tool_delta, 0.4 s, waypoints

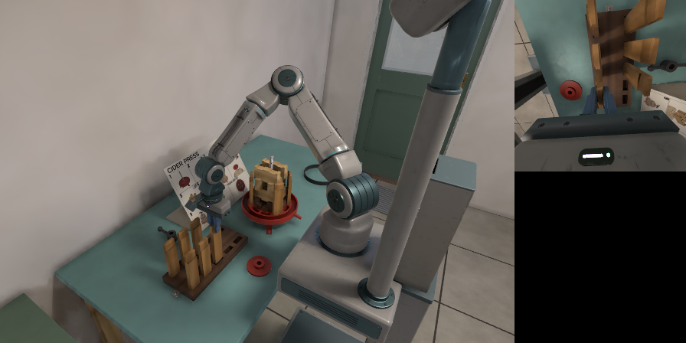R -134 706 782, 0 100 0, -84 0 54, 11. Base. Camera 894, 1 53 85, 100 -1 0

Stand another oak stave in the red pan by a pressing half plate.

R458495473500500514489 B500500500
